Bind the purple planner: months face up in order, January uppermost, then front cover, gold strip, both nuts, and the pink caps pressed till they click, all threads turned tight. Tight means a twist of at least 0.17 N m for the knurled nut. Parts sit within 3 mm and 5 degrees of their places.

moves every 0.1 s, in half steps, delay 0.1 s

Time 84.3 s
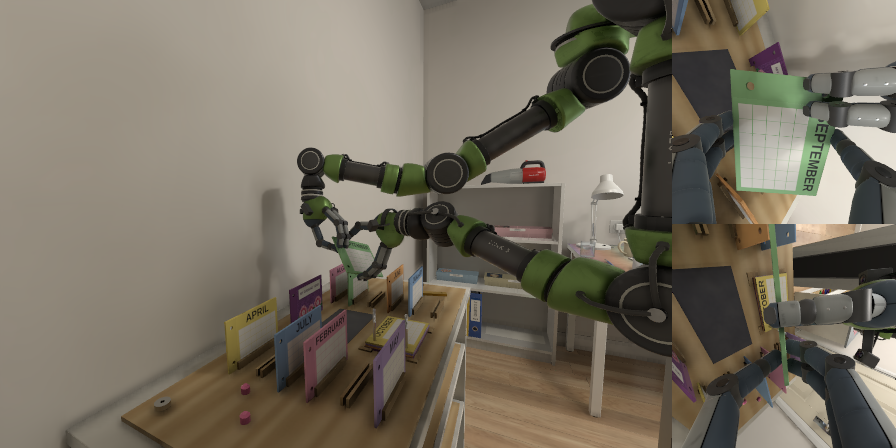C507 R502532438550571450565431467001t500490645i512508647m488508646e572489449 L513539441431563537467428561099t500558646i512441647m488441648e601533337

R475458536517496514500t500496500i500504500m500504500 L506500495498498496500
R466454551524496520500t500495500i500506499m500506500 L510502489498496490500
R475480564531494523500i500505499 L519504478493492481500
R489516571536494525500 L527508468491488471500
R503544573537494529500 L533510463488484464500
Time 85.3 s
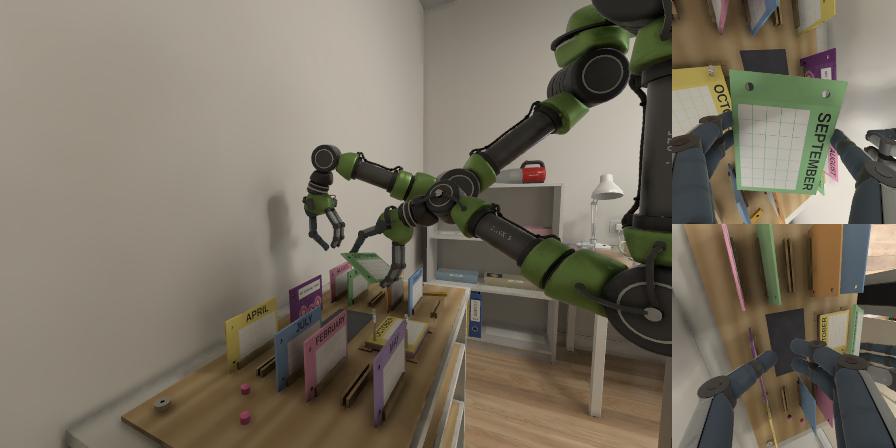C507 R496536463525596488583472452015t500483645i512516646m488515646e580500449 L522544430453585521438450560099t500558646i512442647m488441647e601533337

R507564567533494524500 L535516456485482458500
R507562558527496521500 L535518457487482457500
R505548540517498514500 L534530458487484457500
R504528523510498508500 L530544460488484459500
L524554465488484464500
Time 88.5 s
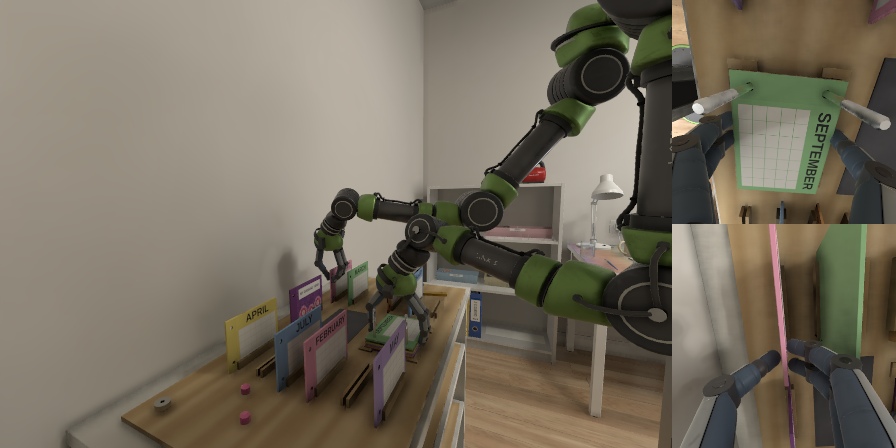C507 R497563479507599513588500453005t500488645i512511646m488511646e593513449 L533577415500600500412500547101t500559646i512441647m488441647e601533338

R504498498498502501500t500504500i500495500m500496500 Lt500503500i500497500m500497500
Rt500499500i500500499 Lt500504500i500496500m500496500
Rt500503499i500497499m500499500 Lt500506500i500495500m500495500
Rt500510495i500493496m500495497
Rt500516492i500488495m500490495
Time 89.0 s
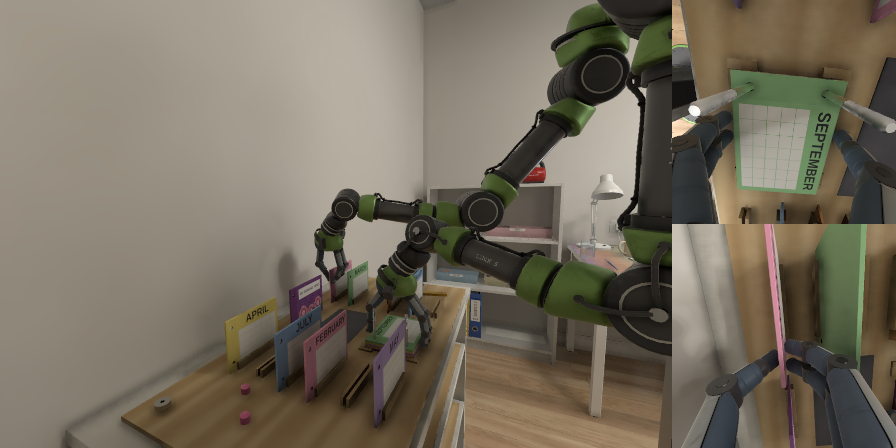C507 R497563478507599512588500452001t500490645i512508646m488508647e594513449 L533577415500600500412500547113t500565646i512435647m488435647e601533338

Rt500516491i500487494m500488494
Rt500515493m500489495 L502496499i500499500m500500499
L502484499
Rt500514493 L503468501t500501500
L503442507502502505500m500499500
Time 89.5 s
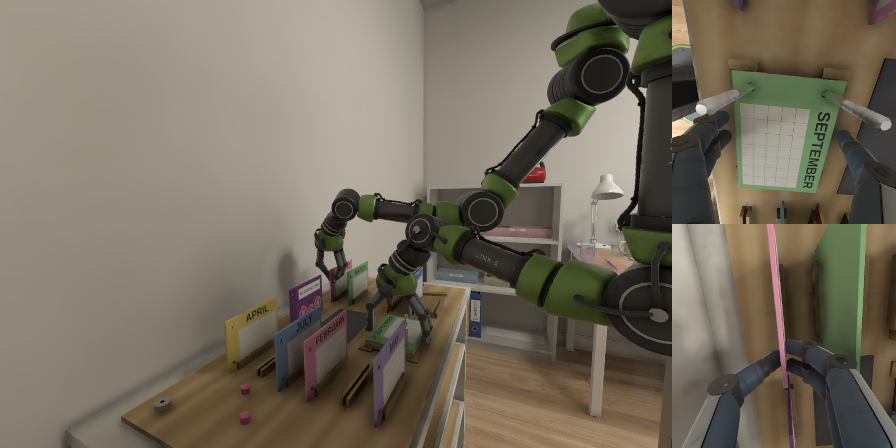C507 R497563478507599512588499452000t500492644i512508646m488508646e594513449 L533576414500600500412500548116t500567646i512433647m488434647e601533338

R503496501 L507422516506504513500
R503482501 L513420529508508523500
R502464499 L517430538511512533500
R496430491497500497500 L520440544513514538500
R491400480492500493500 L518446544514516540500
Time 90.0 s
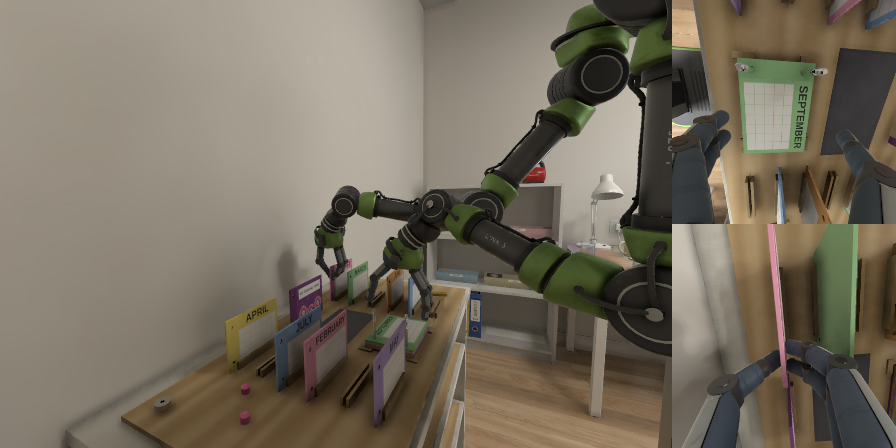C507 R497560478507599512588499452000t500492644i512508646m488508646e594513449 L535562420486599505416485552118t500568646i512433647m488433647e601533338

R485378467483502488500 L511448543514514540500
R484374455479504483500 L501448541514516540500
R485380443472506478500 L486448537514516540500
R491396432469506475500 L471448533514516540500
R503428426463506473500 L461446529514514540500
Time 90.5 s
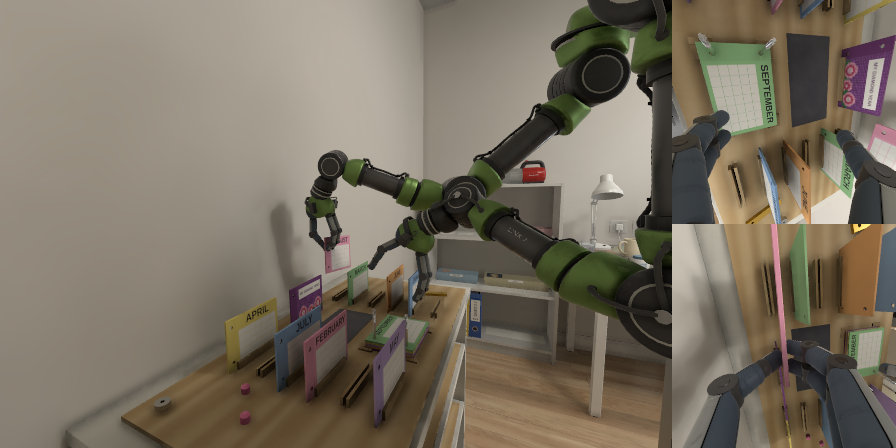C507 R494536470518598497586483451000t500492644i512508646m488508646e583503449 L534550429459589518431457558118t500568646i512433647m488433647e602533333

R515462423463506471500 L453448528514514540500
R526490422462506469500 L451448527514516540500
R530504420462506469500 L451450527514516540500
R530510420461506472500 L458454524512514536500
R530510422461508472500 L465462520510510531500
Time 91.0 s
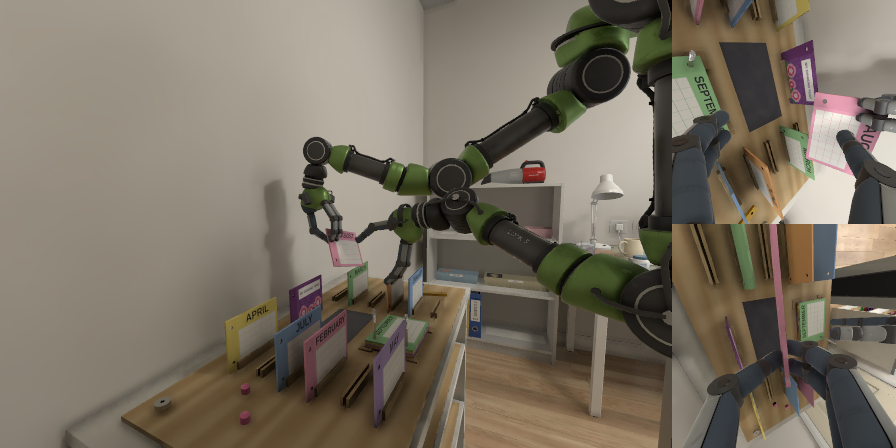C507 R498530452538588470576452457000t500492644i512508646m488508646e574492450 L523538436438571532454434559118t500568646i512433647m488433647e603533332

R527510430466506474500 L477474513507508521500
R523508441472506478500 L488486508
R517506459480504485500 L495494502502502505500
R512502477
R507500490
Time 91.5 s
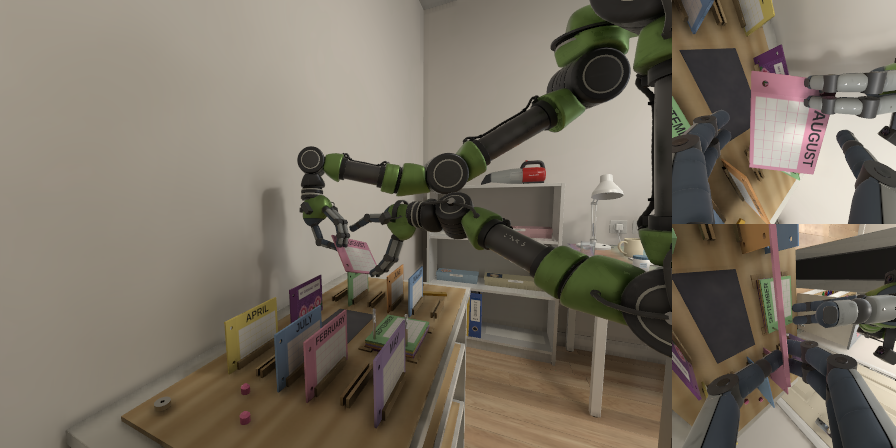C507 R502531439549572451565432467000t500492644i512508646m488508646e572489449 L519534438431562537465426558118t500568646i512433647m488433647e603533333

hold
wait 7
R504498500
hold
hold
R503498501
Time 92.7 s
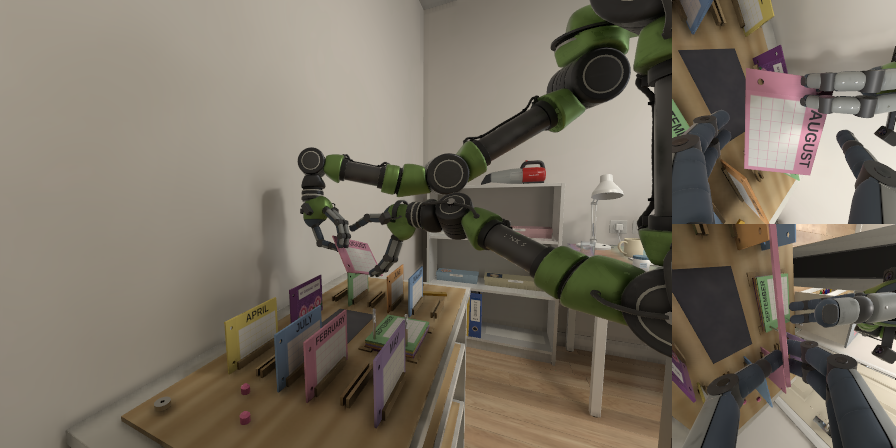C507 R503532438549571450565431467000t500492644i512508646m488508646e572490449 L519534438431562538465426557118t500568646i512433647m488433647e603533333

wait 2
Rt500513494i500487494m500488495 L491506504498502501500
L479514512496506502500
L472522515496506502500
L472524515496504502500
L481518511
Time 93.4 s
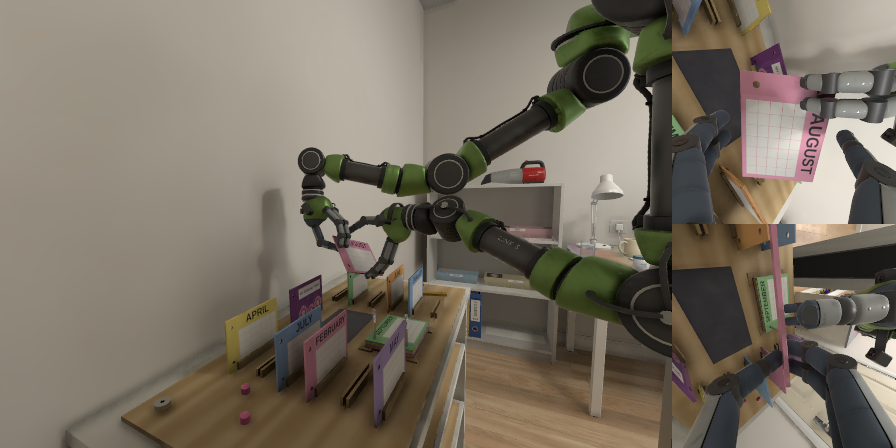C507 R503532438549571450565431467000t500492644i512508646m488507646e572490449 L516536440432562538467427559118t500568646i512433647m488433647e602533335

hold
hold
Lt500497500i500503500m500504500
Lt500489500i500511500m500512500
Li500511500
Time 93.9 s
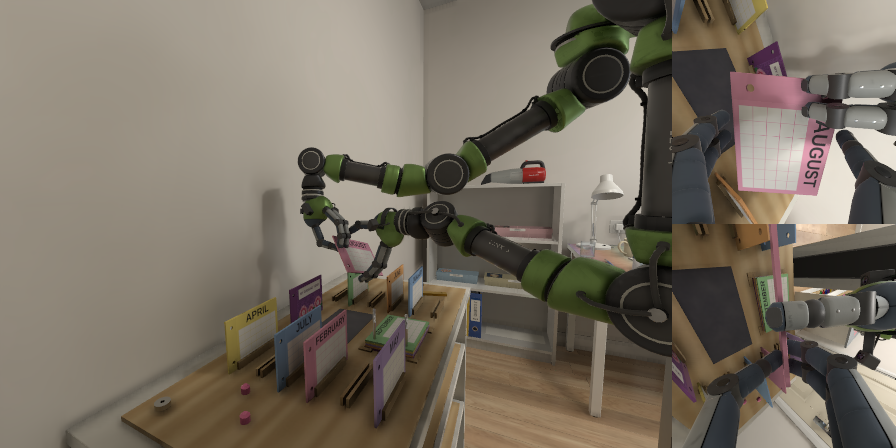C507 R503532438549571450565431467000t500492644i512508646m488507646e572490449 L513538441432562538467427560114t500566646i512435647m488436647e601533337

Lt500490500i500510500m500504500
Lt500499500i500501500m500501500
Lt500492501i500506501m500507501
Lt500485502i500512502m500514502
Lt500481502i500514502m500516502
Rt500510496i500490496m500491496 Lt500480501i500516501m500517501
R503498501t500503499i500496499m500497499
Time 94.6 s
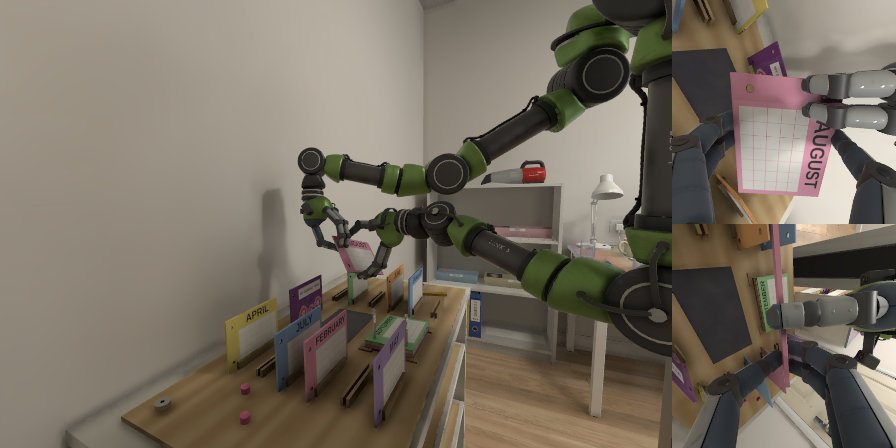C507 R503532438549571450565431467000t500492644i512508646m488507646e572490449 L513539441432562538467427560100t500559646i512442647m488442647e601533337

R501494502t500499500i500501500m500501500
R497488508499500503500t500498500i500502500m500502500
R491480513499502507500t500497500i500503500m500503500 L504498498
R480464524498504514500t500496500i500504500m500504500 L506500495500498496500
R475452536497506523500t500495500i500505500m500505500 L512502488498496490500
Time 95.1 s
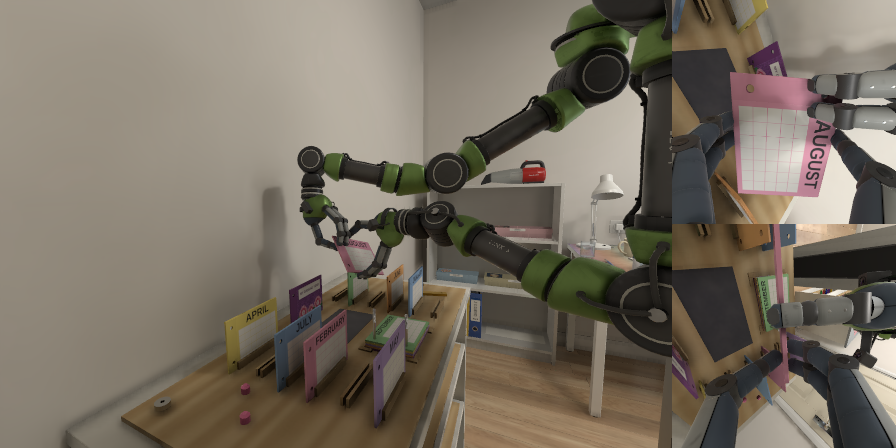C507 R502530439548571449566432467003t500490645i512510647m488510646e572489450 L513539441432562538467427560099t500559646i512442647m488443647e601533337

R484462542496508530500 L519506478493492481500
R504484542496508535500t500497500m500503500 L528508470491488471500
R525508541497508537500 L533512463488484464500
R537520538495508537500 L538512458486484460500
R543526535495510537500 L537514457485482458500
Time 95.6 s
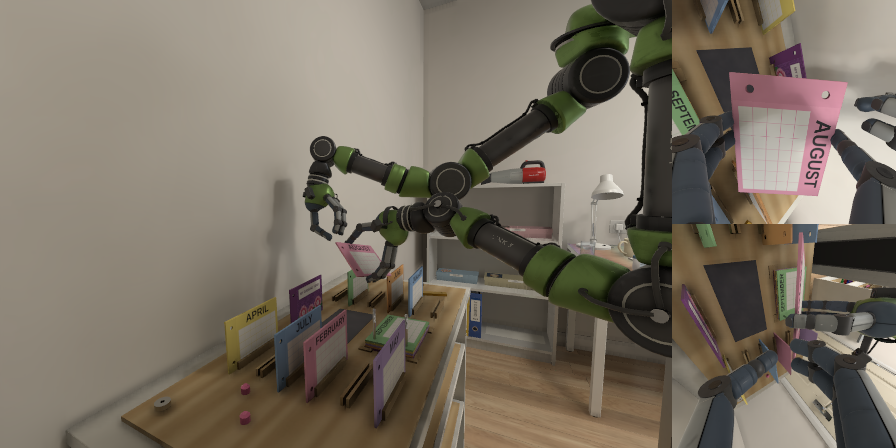C507 R499525447530579446577447465014t500484645i512515647m488515646e578496454 L517541436440574531453436561099t500559646i512442647m488443647e602533336

R544530535495510537500 L537514457485482458500
R544530535496510539500 L535514456485482458500
R543530535498510538500 L535514456485484458500
R542530534497508537500 L535516456485484458500
R542530534495508537500 L535520456486482460500
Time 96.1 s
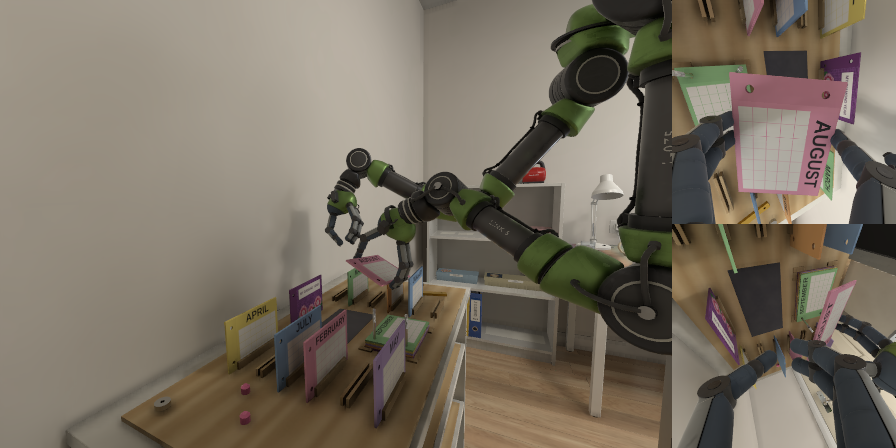C507 R507531455502582442586470460014t500484645i512515647m488515646e597515456 L525545426463592516429461559099t500559646i512442647m488443647e600533339

R542530534495508537500 L533534456486482460500
R542530534495510537500 L527546459486482460500
R537526529497508532500 L524556465488484464500
R531522523496508526500 L517556470490486469500
R520514515499504518500 L511542480493492479500
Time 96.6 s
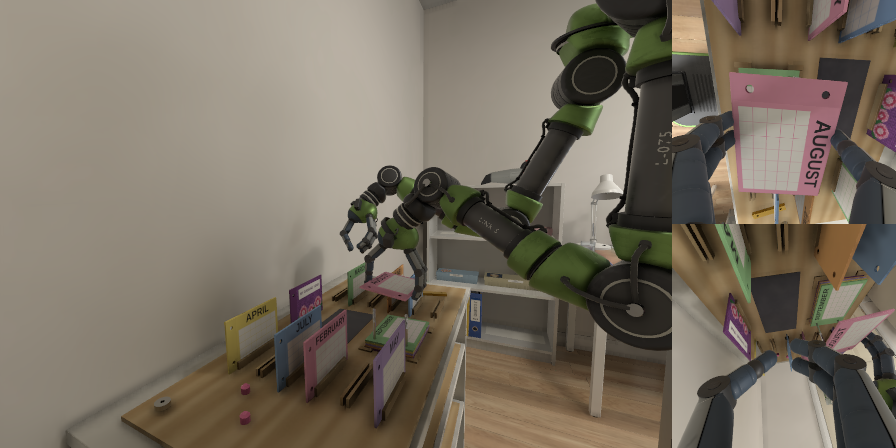C507 R515538462476577441589493455014t500484645i512515647m488515646e617526454 L532553417490599503415490551099t500559646i512442647m488443647e598534342

R512508508 L505524487497496488500
R505502502500500504500
L503502497499498498500
hold
L502498499
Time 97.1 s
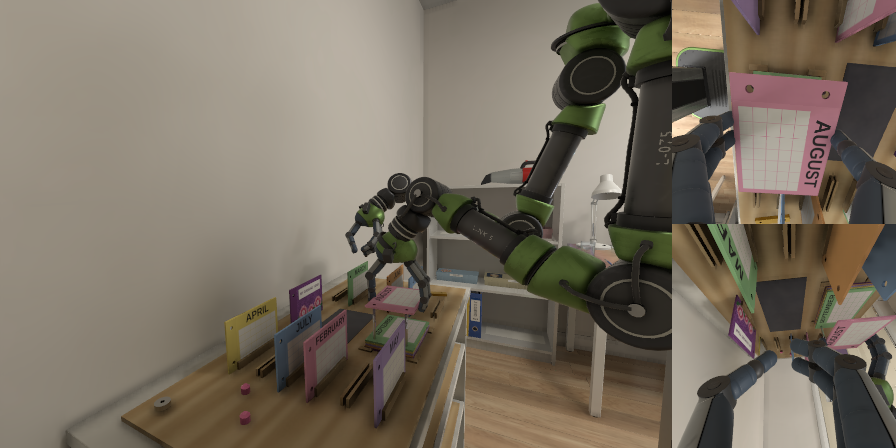C507 R518540465469574441588499453014t500484645i512515647m488515646e623528453 L533559414500600500412500548099t500559646i512442647m488443647e598534342

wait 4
R501498497
hold
hold
L502502499500502500500
L501506497500504500500
L501510497
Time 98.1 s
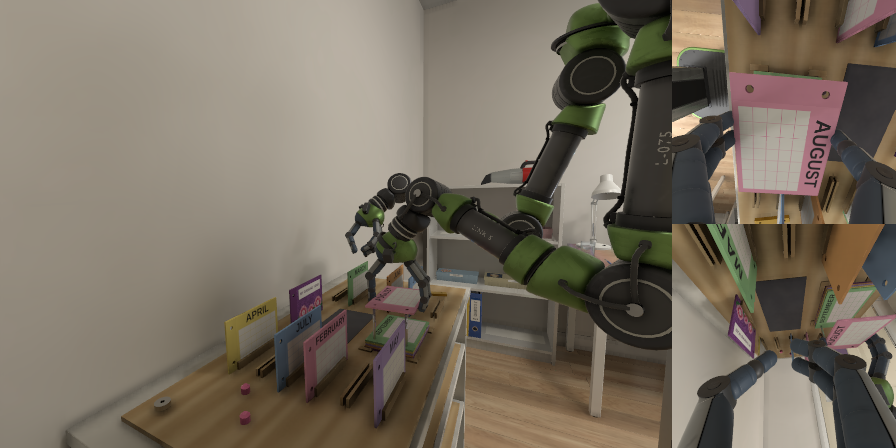C507 R518540464469574441588499453014t500484645i512515647m488515646e623528453 L534559414500600500412501548099t500559646i512442647m488443647e598534342

L501510497
L502510499
L500512500
hold
hold
